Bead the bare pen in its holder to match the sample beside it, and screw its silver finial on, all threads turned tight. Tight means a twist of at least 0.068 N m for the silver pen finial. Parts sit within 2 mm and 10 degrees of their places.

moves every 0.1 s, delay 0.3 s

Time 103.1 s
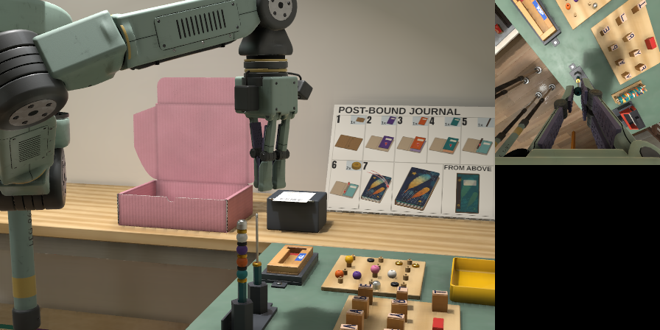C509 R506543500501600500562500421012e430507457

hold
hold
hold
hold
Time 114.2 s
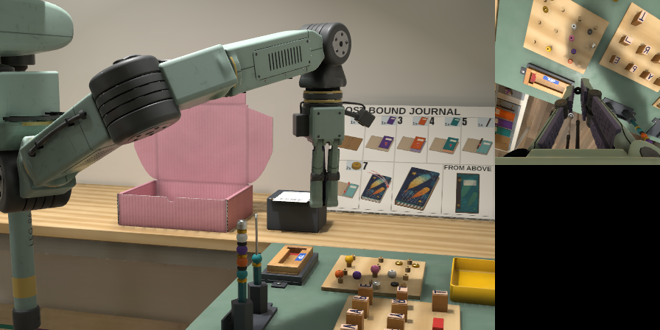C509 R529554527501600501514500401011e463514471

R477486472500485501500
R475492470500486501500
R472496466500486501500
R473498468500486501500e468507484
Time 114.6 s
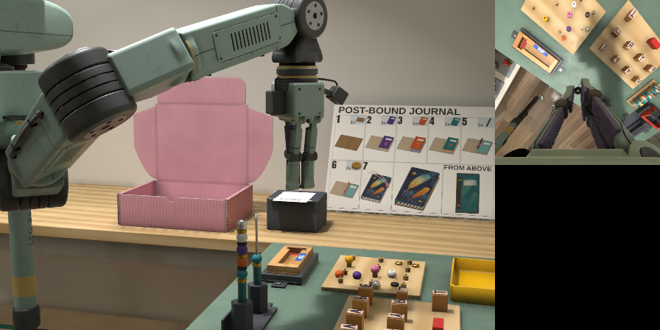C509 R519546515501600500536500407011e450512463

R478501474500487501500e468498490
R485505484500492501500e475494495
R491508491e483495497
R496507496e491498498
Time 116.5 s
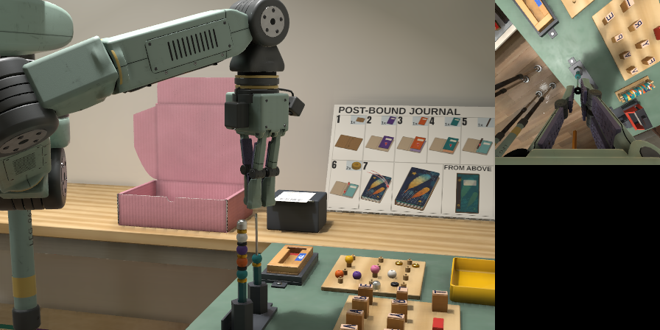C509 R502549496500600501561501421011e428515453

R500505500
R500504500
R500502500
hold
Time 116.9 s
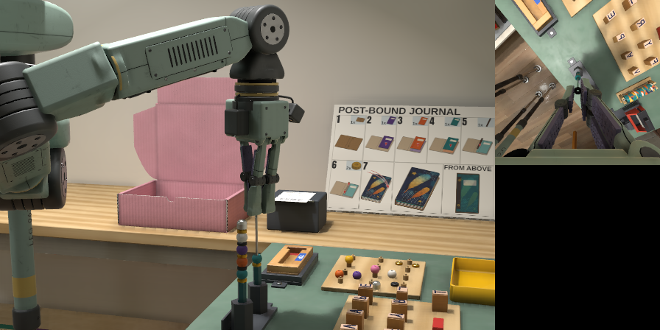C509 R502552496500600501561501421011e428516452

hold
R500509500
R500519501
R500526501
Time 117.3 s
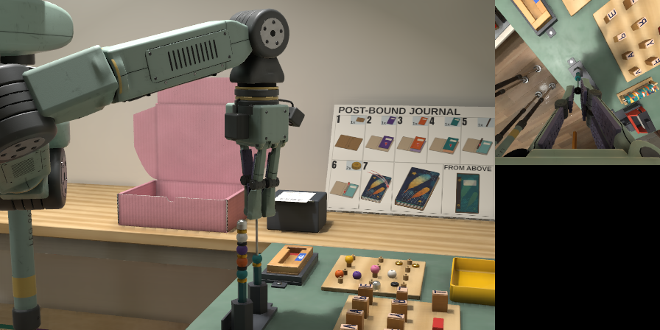C509 R502553496500600501561501421011e428517452

R500527500
R500523500
R500515500500500499512
R500508500
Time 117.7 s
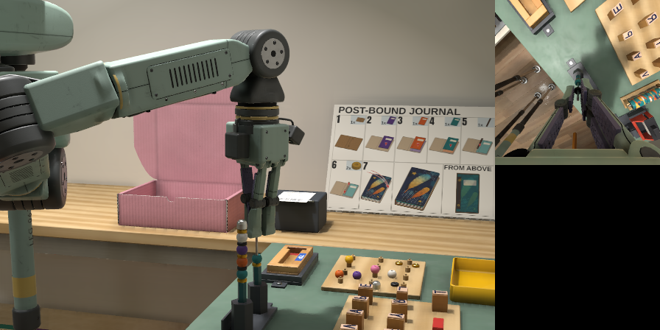C509 R502561497499600500561501421011e427520451

hold
hold
hold
hold
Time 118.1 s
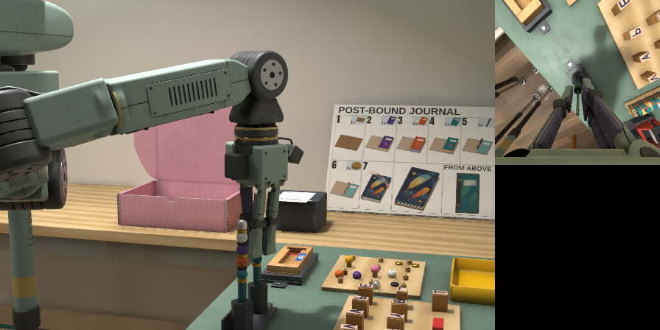C509 R502567497500600500561500421018e427523450

R500491500
R500481500
R500470500
R500463500
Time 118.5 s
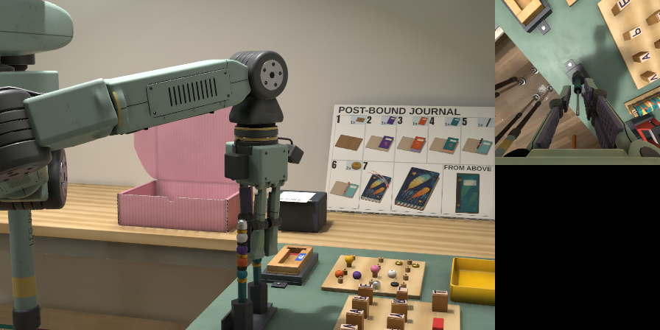C509 R502567497500600500561500421023e427523450

R503462503
R507468507
R514487514499505501500
R521506521499510501500
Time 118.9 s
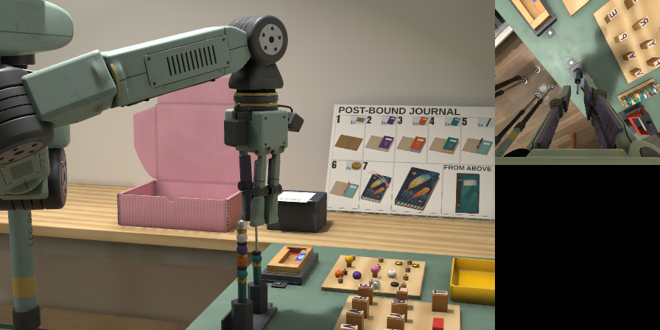C509 R502555497500600501561500421023e427518452

R528518528500512500500
R532522531500512499494
R532523532500512499500
R532523533500512499500
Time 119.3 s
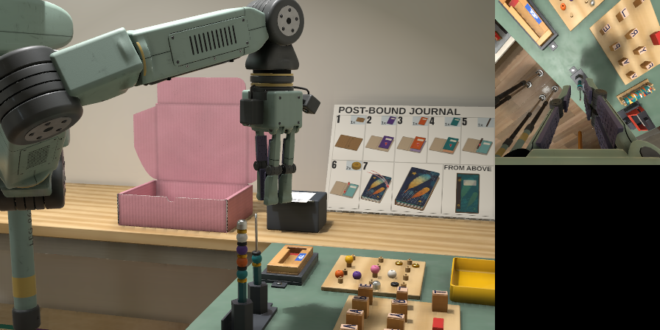C509 R508548502499600500555500417023e435512456

R533524533500513499500
R534524533500513499500
R532523531501512499500e538520519
R529522530501512499500e536524518
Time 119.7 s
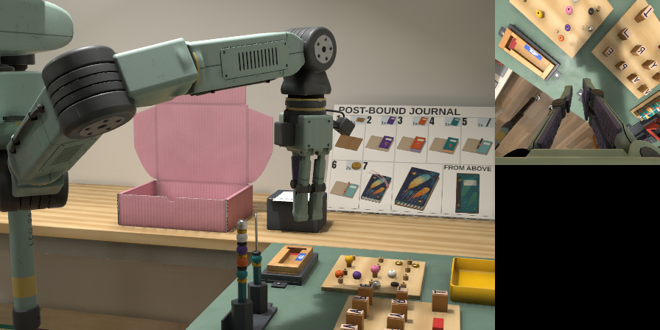C509 R524559517499600500537500407017e450511463

R523522525500511499500e528517517
R515521518500510499500e517509512
R507525512500509499500
R501528508500508499500
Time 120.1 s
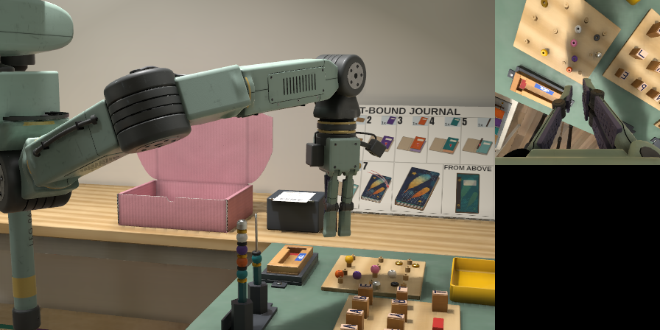C509 R537569530499600500520500402017e467517472

R497524505500506499500
R496514502500504500500
R497507500
hold
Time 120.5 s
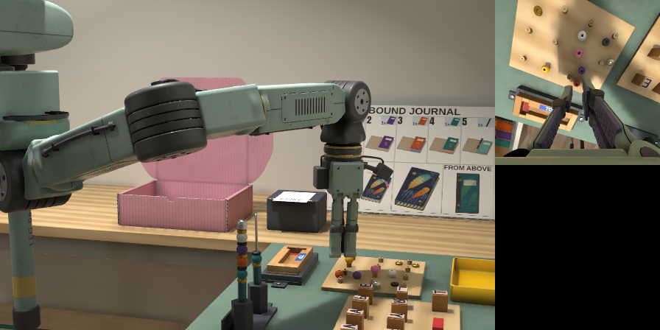C509 R540580535500600500507500400017e472521476

hold
hold
hold
R501501500
R502503499500501500500
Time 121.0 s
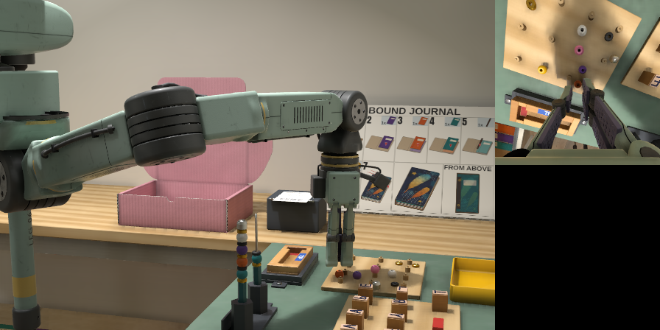C509 R539582535500600500505500400017e472523475

R502505499500502500500
R501505500
R500505500
R500505500
R500505500
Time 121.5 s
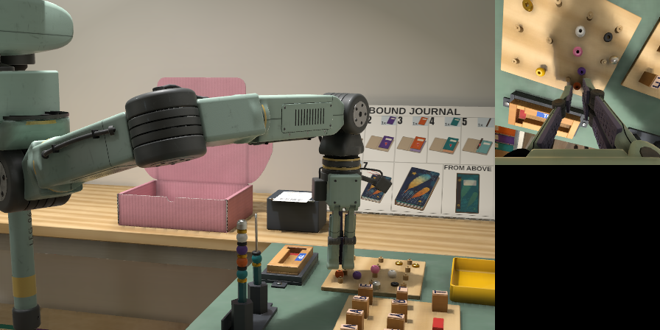C509 R539584535500600500503500400017e472523475

R500505500
R500505500
R500506500
R500505500
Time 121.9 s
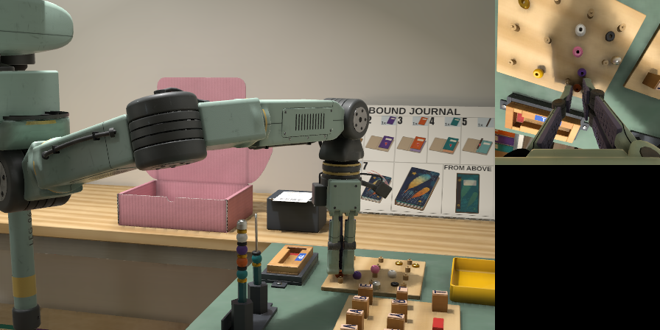C509 R539586535500600500503500400017e472524475

hold
hold
hold
R500500500500500500491
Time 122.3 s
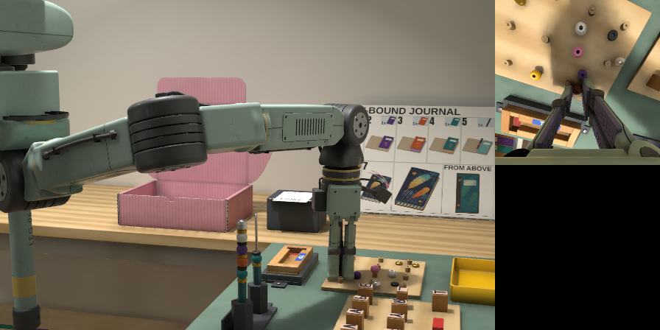C509 R539588535500600500503500400017e473525474

hold
hold
hold
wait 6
R500495500
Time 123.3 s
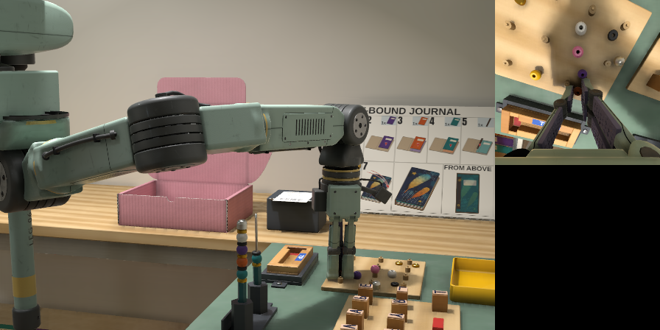C509 R539588535500600500503500400013e473525474

R500486500
R498478498500499500500
R495472495500497500500
R490468489500494500500
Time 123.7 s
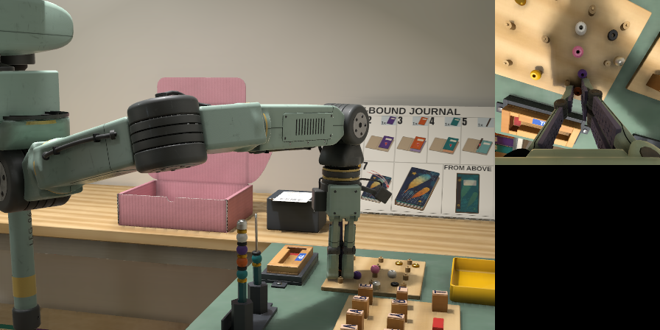C509 R539587535500600500503500400012e472525474

R484465482500491500500
R479463476500488500500
R477462474500486501500
R475460473500485501500
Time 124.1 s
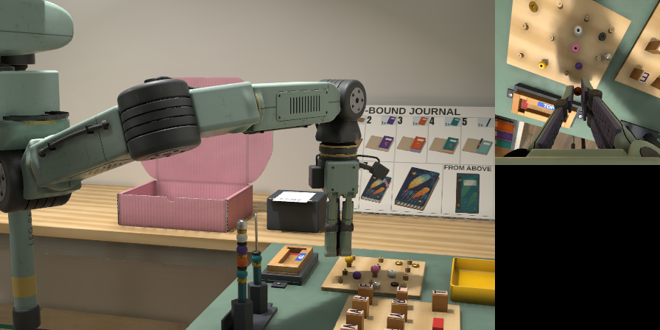C509 R538578533500600500506500400012e469519473

R474459473500485501500
R475462473500485501500
R475467472500485501500
R472475469500486501500
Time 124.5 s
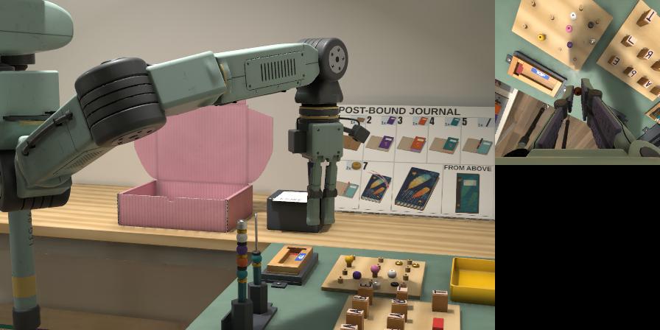C509 R529562524501600500524500403012e457514466

R469485466500486501500
R469493466500487501500
R474499471499490501500
R481503479499493501500e476504491
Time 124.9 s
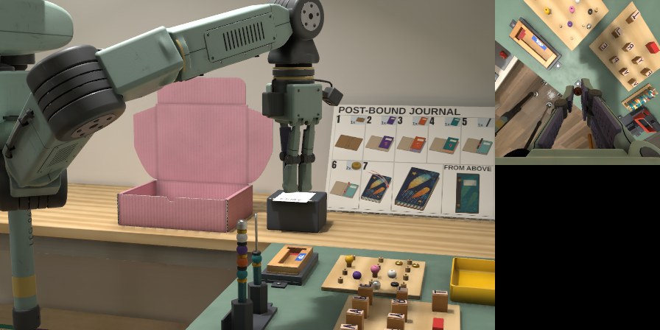C509 R517546512501600500545500411012e445511460

R488508488500496501500e481499495
R493508494e487497498
Re494498499
R500502499
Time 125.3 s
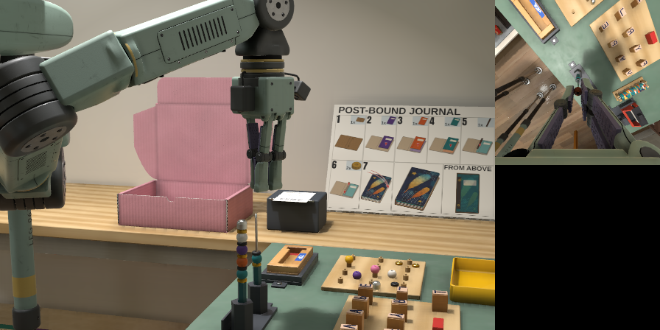C509 R505543499501600500559500419012e432515454

hold
R500500500
hold
hold
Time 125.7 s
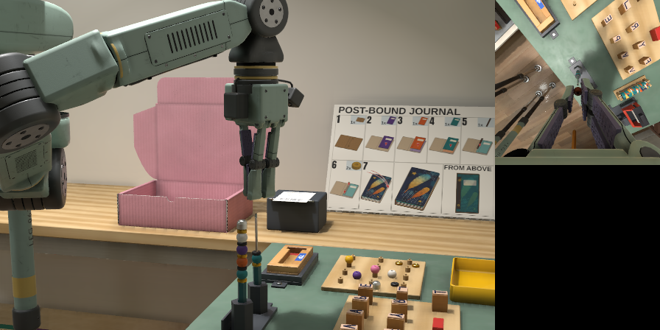C509 R502546497500600500561500421012e428514454

hold
R500501500
R500503500
R500505500
R500506500
R500505500
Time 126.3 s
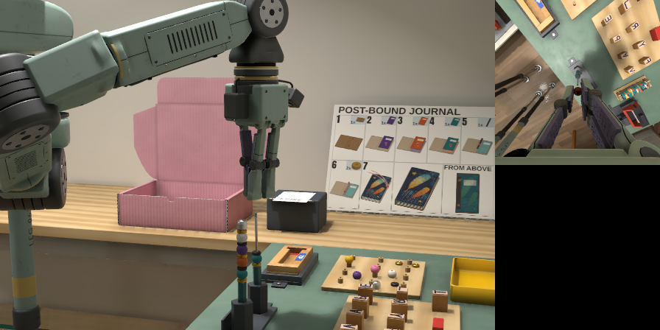C509 R502546497500600500561500421012e428514454

R500505500
R500505500
R500505500
R500505500
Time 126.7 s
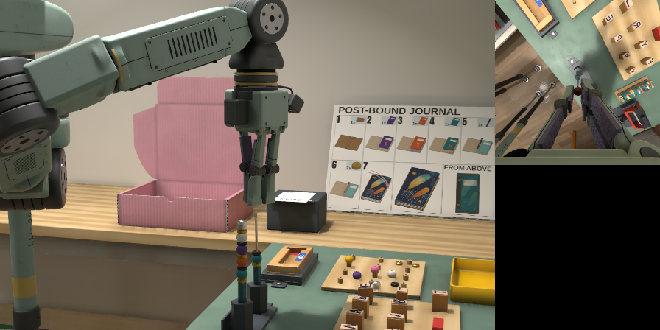C509 R502548497500600500561500421012e428515453

R500505500
R500505500
R500505500
R500504500
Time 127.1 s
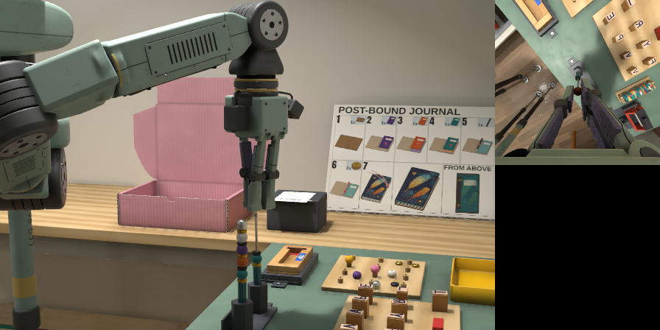C509 R502550497500600500561500421012e428516453

hold
hold
hold
R500509500
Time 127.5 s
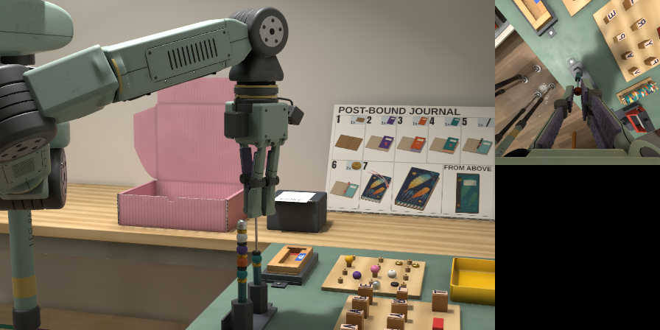C509 R502553496500600500561500421012e428517452

R500518500
R500524500
R500525500
R500520500
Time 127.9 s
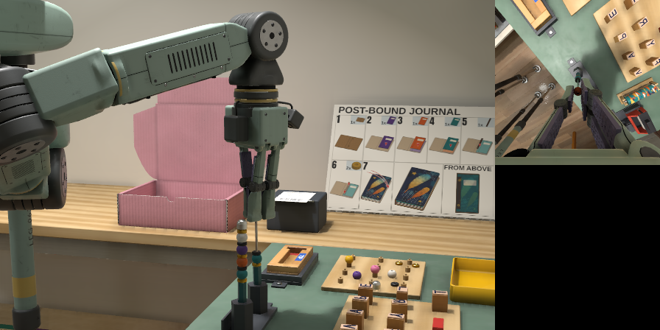C509 R502555497500600500561500421012e428518452

R500514500500500500510
R499507500500500500508
hold
R500500500
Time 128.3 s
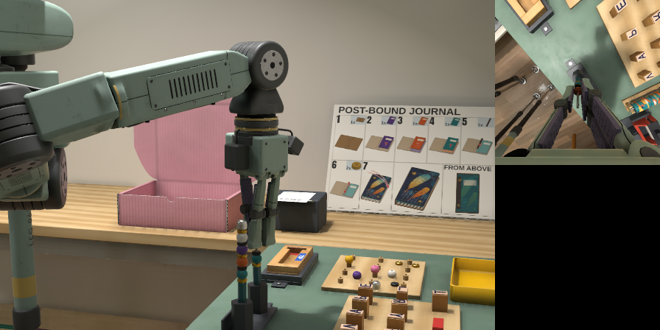C509 R502564497500600500561500421012e427522450

hold
hold
R500490500
R500479500
R500467500
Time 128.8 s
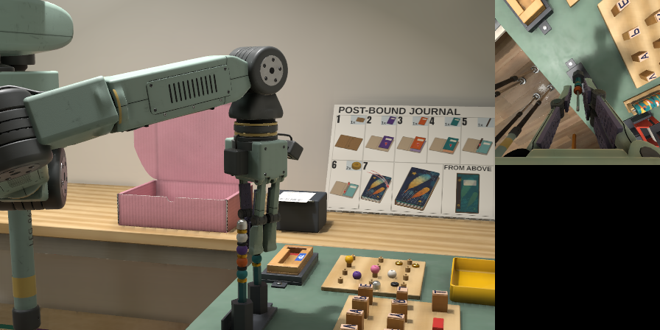C509 R502566497500600500561500421020e427523450

R501461501
R504464503
R509475507500499500500
R516489513500494500500
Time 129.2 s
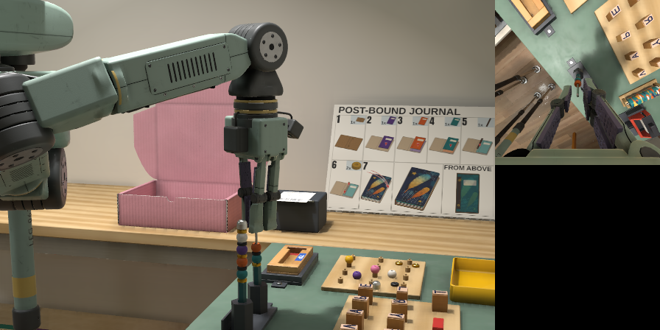C509 R502558497500600500561500421020e427519451

R522502518500489500500
R530511524499486500500
R536514529499485500500
R540516532500484500500
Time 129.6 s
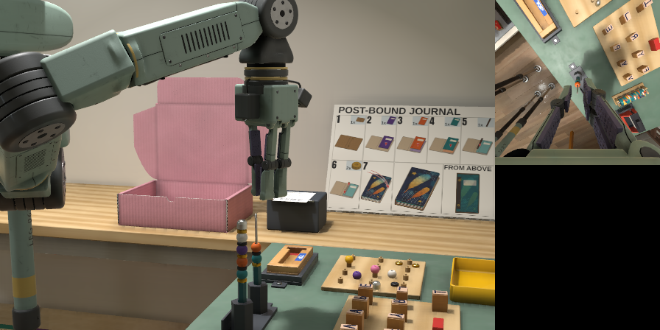C509 R506546500500600501564500423020e433513455

R541516533501484499500
R541516533500484499500
R541517534500484499500
R541517533500484499500
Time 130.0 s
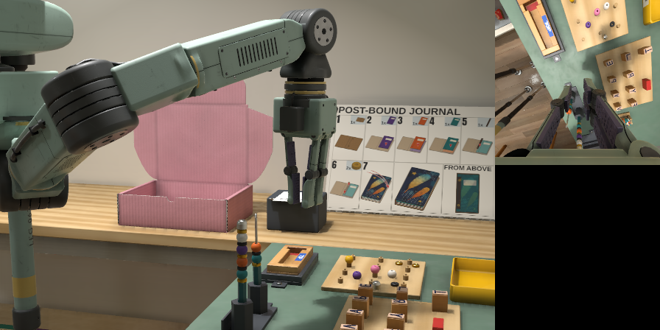C509 R523552513499600500581501441020e450515461

R541516533500484499500
R541516533500484499500
R541517533500483498500
R541517533500483498500
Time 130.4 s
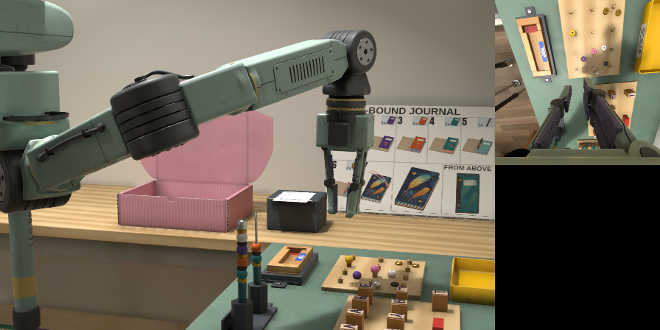C509 R541559527499600500593501462020e469519473

R541517533500484499500
R537515529500486499500
R532513525500486499500
R526513519500487498500
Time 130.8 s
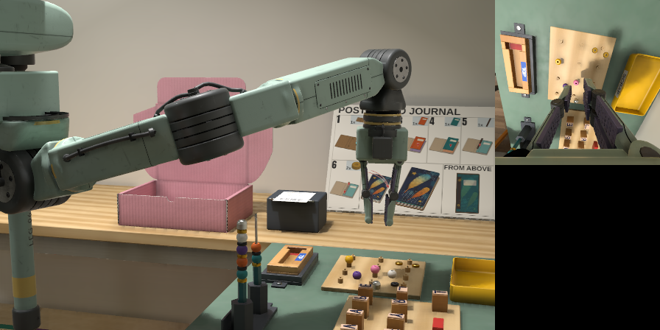C509 R557566539499600500599501484020e484524490

R520514512500488498500
R516520505501490499500
R514526500500491499500
R510524497500493499500
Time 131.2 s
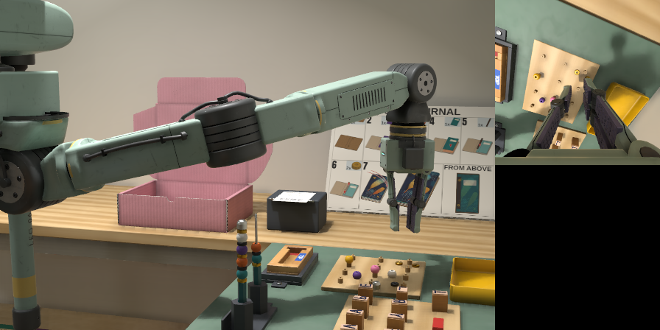C509 R571571550499600500600501504020e493528508

R504516496500495499500
R501507497
hold
R500500500500500500500
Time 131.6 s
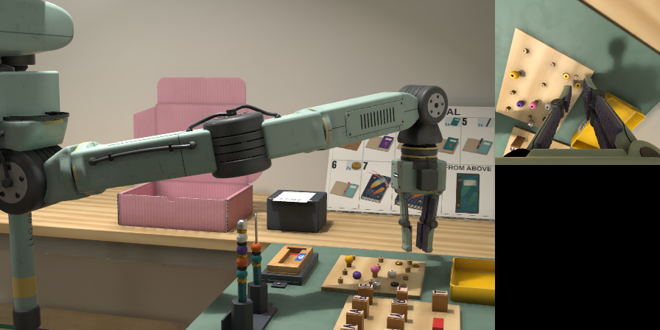C509 R577582550500600500598500518020e496533512

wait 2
R500501500
R500504500
R500506500
R500506500
R500505500
